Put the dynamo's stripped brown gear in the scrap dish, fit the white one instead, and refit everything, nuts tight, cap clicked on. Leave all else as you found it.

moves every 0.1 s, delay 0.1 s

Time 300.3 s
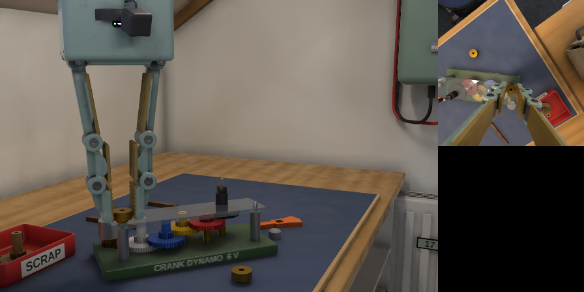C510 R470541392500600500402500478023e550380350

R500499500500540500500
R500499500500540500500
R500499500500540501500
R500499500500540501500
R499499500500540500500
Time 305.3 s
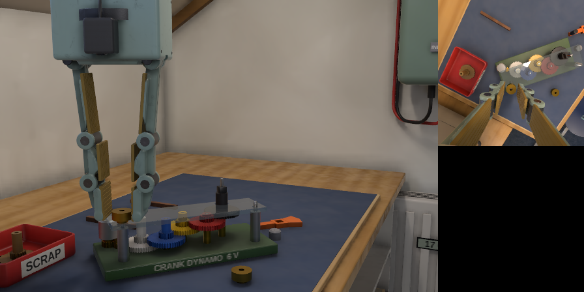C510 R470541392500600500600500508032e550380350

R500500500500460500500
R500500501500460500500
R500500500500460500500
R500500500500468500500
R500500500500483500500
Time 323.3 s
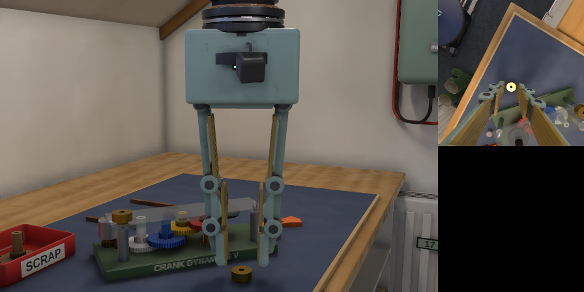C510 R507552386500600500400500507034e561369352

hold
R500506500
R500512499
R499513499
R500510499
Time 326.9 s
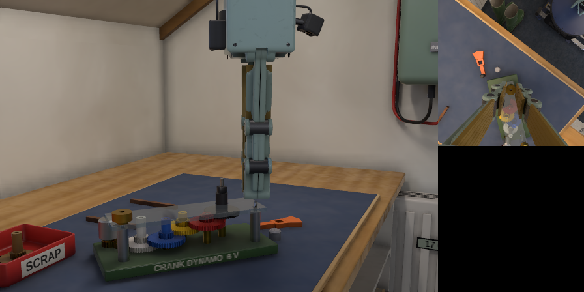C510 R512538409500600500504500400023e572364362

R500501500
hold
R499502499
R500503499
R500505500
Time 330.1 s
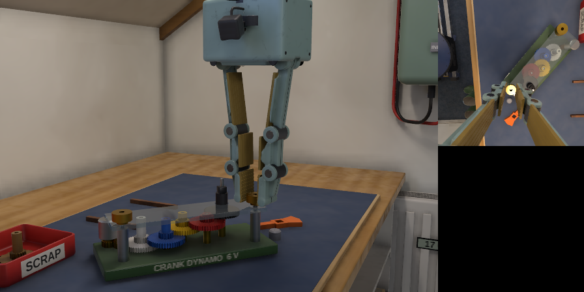C510 R512541409500600500429500570023e571365363

R499500499500540500500
R500499500500540500500
R500499500500541500500
R500499499500540500500
R500499499500540500500
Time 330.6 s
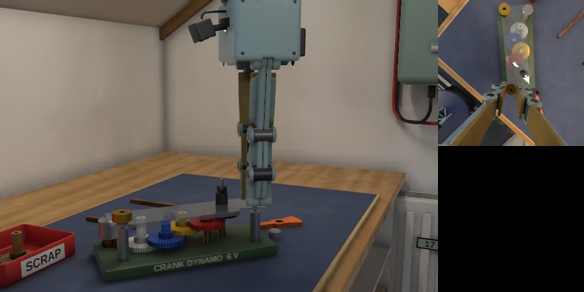C510 R512541409500600500497500600023e571365363

R500499499500540500510
R500499499500530500508
R500499499500514500500
hold
hold
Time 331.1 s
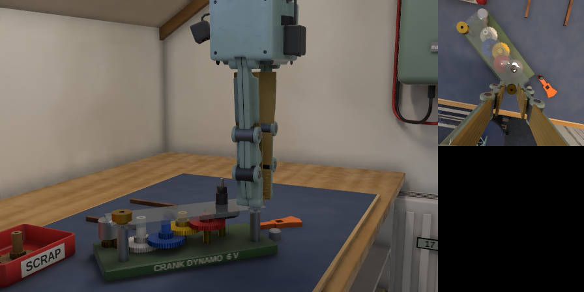C510 R512540409500600500539500592031e571365362

R500501500500489500500
R500500500500472500500
R500500500500462500500
R500500500500460500500
R500500501500459500500
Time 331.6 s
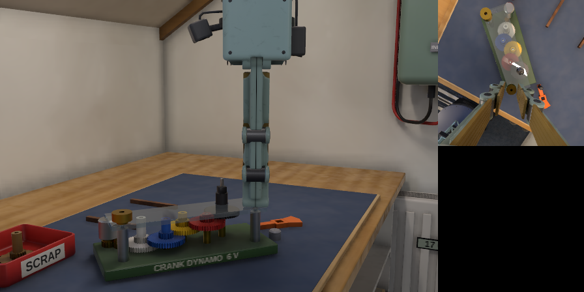C510 R512541409500600500491500600031e571365362

R500500500499460500500
R500500500499460500500
R500500500500460500500
R500500500500460500500
R500500500500460500500
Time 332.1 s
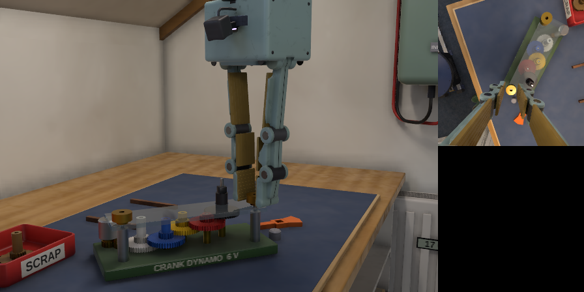C510 R512540409500600500424500566031e571365363

R500501501500460500500
R500500500500460500500
R500500500500460500500
R500500500500460500500
R500500500500460500500
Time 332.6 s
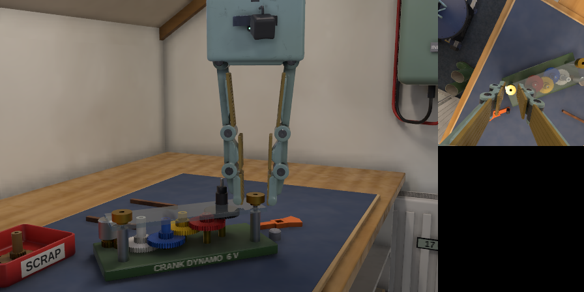C510 R512541409500600500400500495031e571365363

R500500500500460500500
R500500500500459500500
R500500500500460500500
R500500500500460500500
R500500500499460500500
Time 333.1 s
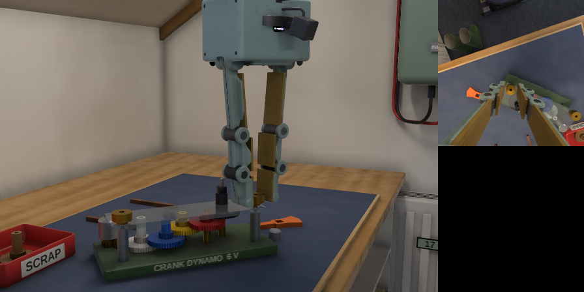C510 R512541409500600500431500427031e571365363

R500500500499460500500
R500500500500460500500
R500500500500460500500
R500500500500460500500
R500500500500460500500
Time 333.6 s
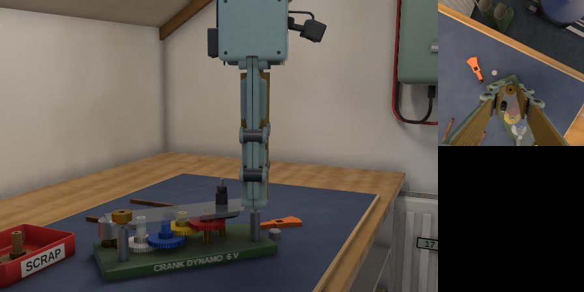C510 R512541409500600500500500400031e571366363

R500500500500460500500
R500500500500460500500
R500500500500460500500
R500500500500460501500
R500500500500460501500
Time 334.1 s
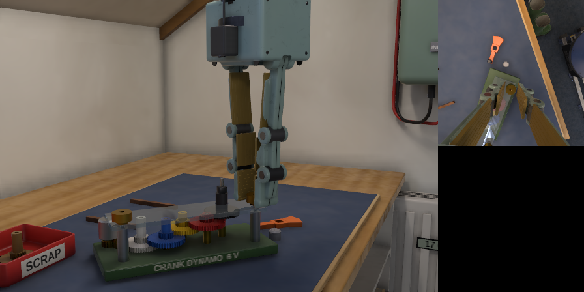C510 R512541409500600500569500428031e571365363

R500500500500460500500
R500499500500460500500
R500500500500460500500
R500500500500460500500
R500500500500460500500
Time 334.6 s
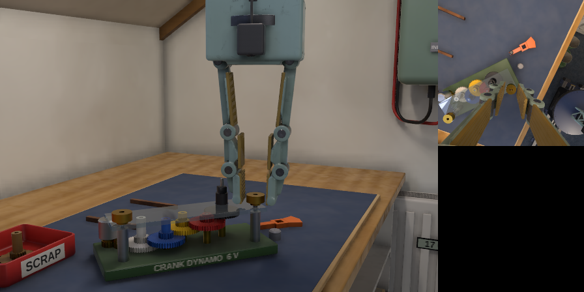C510 R512541409500600500600500495031e571365363

R500500500500460500500
R500500500500460500500
R500500500500461500500
R500500500500473500500
hold
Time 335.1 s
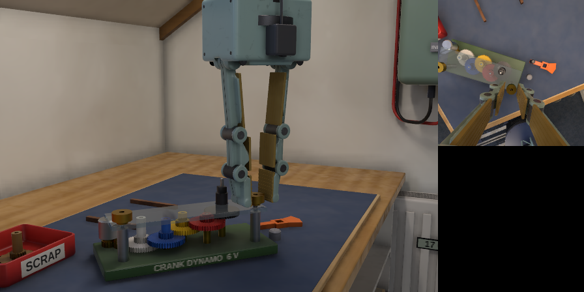C510 R512541409500600500580500560031e571365363

hold
R500500500500500500483
hold
hold
hold
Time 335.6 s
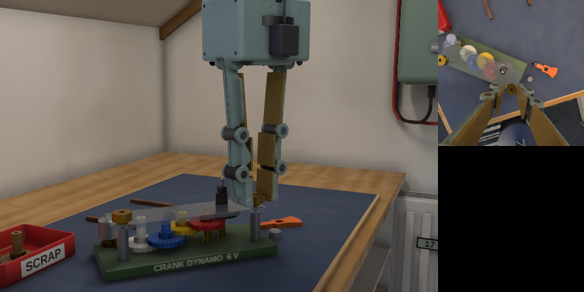C510 R512541409500600500579500561024e571365363

hold
hold
hold
hold
R499500500500517500500
R499500500500534500500
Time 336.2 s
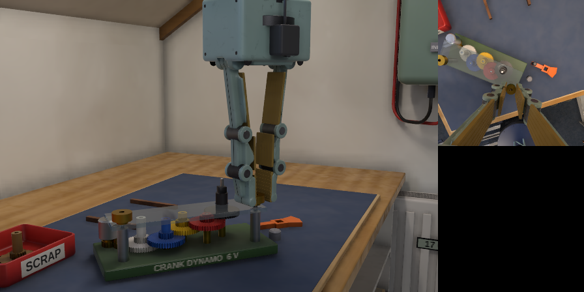C510 R512541409500600500581500559023e571365363

R499500500500541500500
R499500500500541500500
R499500500500541500500
R499500500500541500500
R499500500500541500500
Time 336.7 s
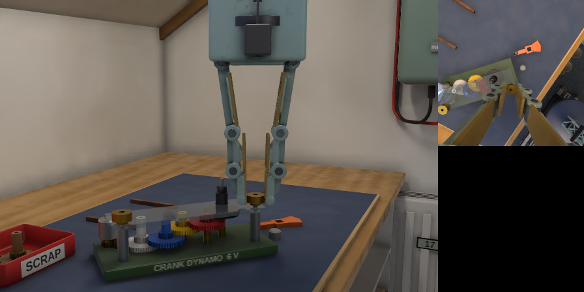C510 R512541409500600500598500480023e571365363

R500500500500541500500
R500500500500541500500
R500500500500541500500
R500500499500541500500
R500500499500540500500
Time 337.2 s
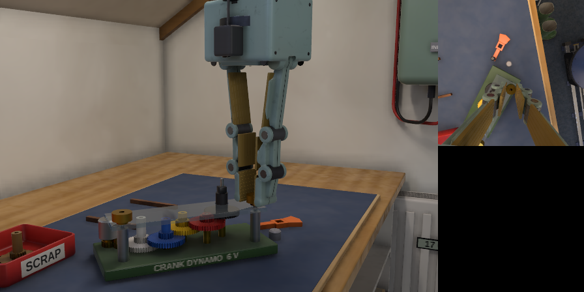C510 R512541409500600500556500417023e571365363

R500500500500540500500
R500500500500540500500
R500500500500540500500
R500499499500540500500
R500499499500540500500
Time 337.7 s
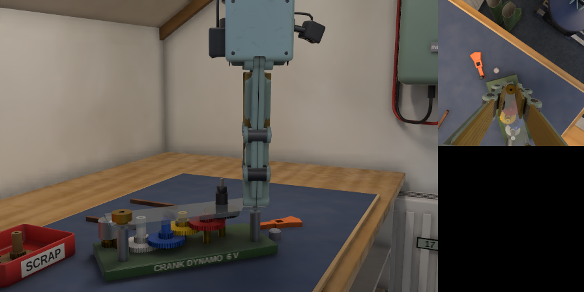C510 R512541409500600500484500401023e571365363

R500499499500540500500
R500499499500541500500
R500499499500540500500
R500499499500540500500
R500499499500540500500
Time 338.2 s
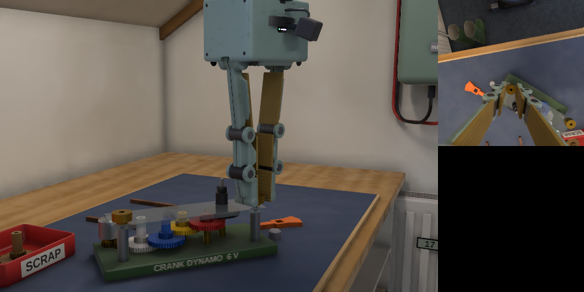C510 R512541409500600500420500440023e571365363

R500499499500540500500
R500499499499540500500
R500499499499540500500
R500499499500540500500
R499499499500541500500
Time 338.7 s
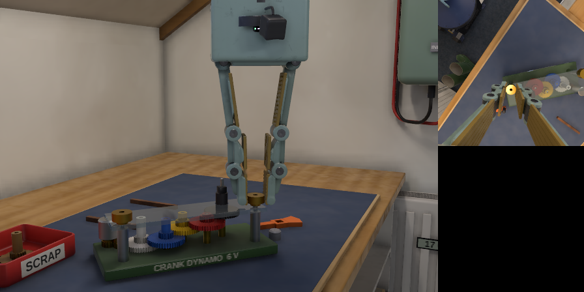C510 R512541409500600500401500511023e571365363

R499499499499541500500
R499499499499540500500
R499499499500540500500
R499499499500540500500
R499499499500540500500
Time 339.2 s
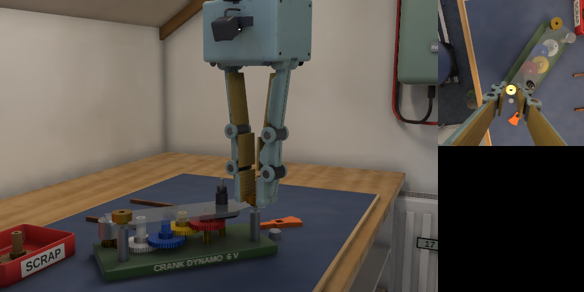C510 R512541409501600500436500577023e571366363

R499499499500540501500
R499499499500540501500
R499499499500540501500
R499499499500540500500
R499499499500540500500
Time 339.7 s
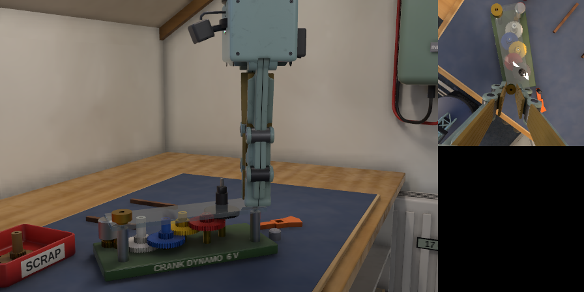C510 R512541409500600500499500600023e571365363

R499499499500535500510
R499499500500520500508
hold
R500500500
R500500500500494501500
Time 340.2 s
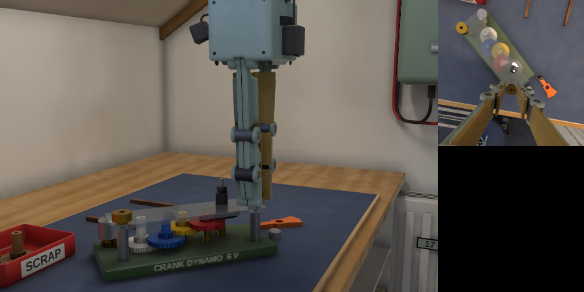C510 R512541409501600500539500592031e571365363

R500500500500480501500
R500500500500466500500
R500500500500460500500
R500500500500459500500
R501500500500460500500
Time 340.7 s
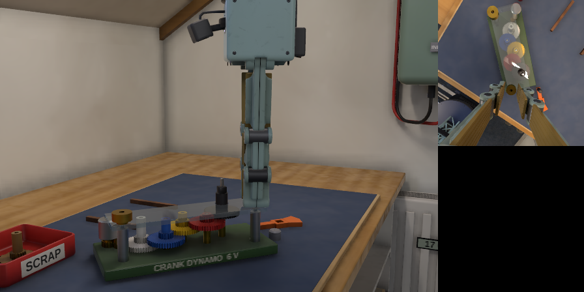C510 R512541409500600500482500598031e571365363

R500500500500460500500
R500500500500460500500
R500500500500460500500
R500500500500459500500
R500500500500460500500
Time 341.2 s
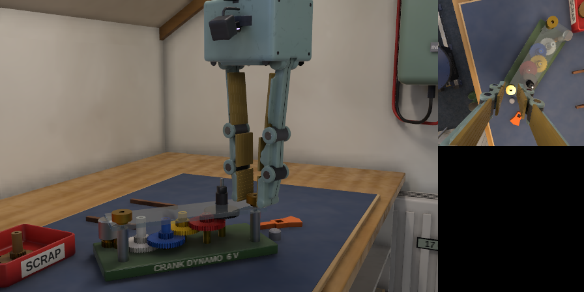C510 R512541409500600500419500558031e571365363

R500500500500460500500
R500500500500460500500
R500500500500460500500
R500500500500460500500
R500500500500460499500
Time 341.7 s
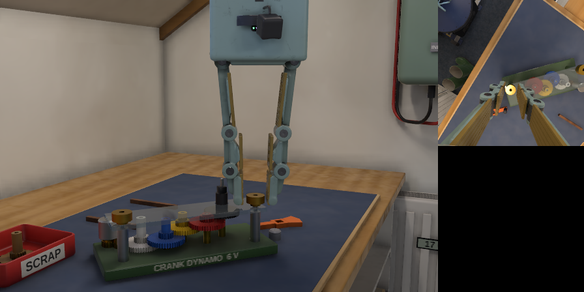C510 R512541409500600500401500487031e571365363

R500500500500460500500
R500500500500460500500
R500500500500460500500
R500500500500460500500
R500500500500459500500
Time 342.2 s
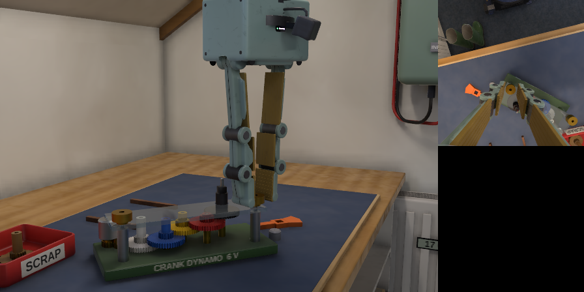C510 R512541409500600500437500422031e571365363

R500500500500459500500
R500500500500460500500
R500500500500460500500
R500500500500460500500
R500500500500460500500
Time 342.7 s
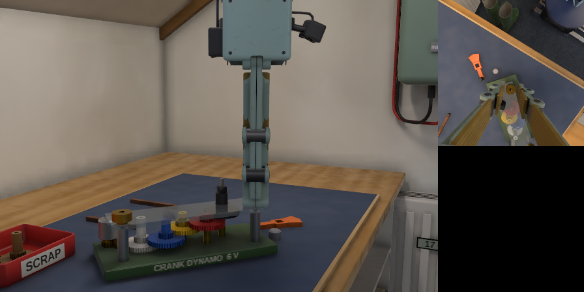C510 R512541409500600500509500400031e571365363

R500500500500460500500
R500500500500460500500
R500500500500460500500
R500500500500460500500
R500500500500460500500
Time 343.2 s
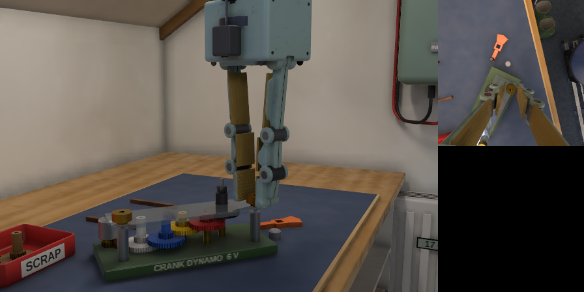C510 R512541409500600500575500434031e571365363

R500500500500460500500
R500500500500460500500
R500500500500460500500
R500500500500460500500
R500500500500460500500
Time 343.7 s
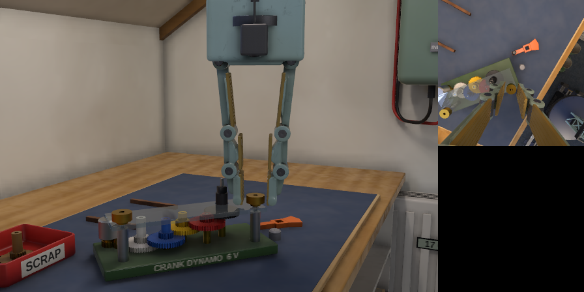C510 R512541409500600500600500504031e571365363

R500500500500460500500
R500500500499460500500
R500500500499467500500
R500500501500483500500
hold
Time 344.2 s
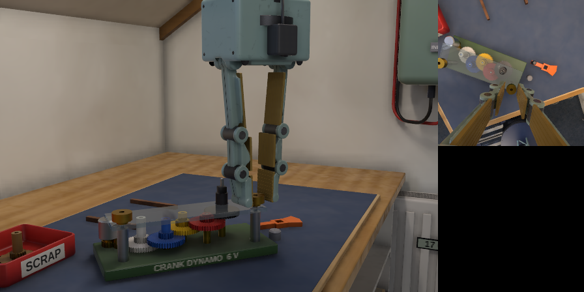C510 R512541409500600500579500561031e571366363

hold
R500500500500501500483
hold
hold
hold
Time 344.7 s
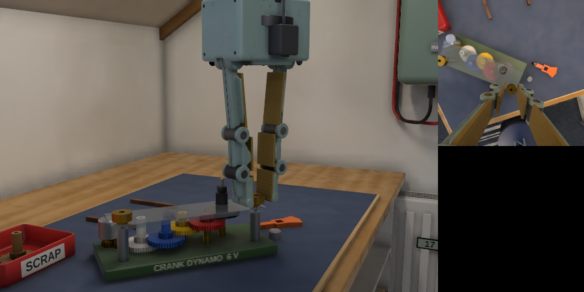C510 R512541409501600500580500560024e571365363

hold
hold
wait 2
R500500500500517500500
R500500500500534500500
R499500499500540500500
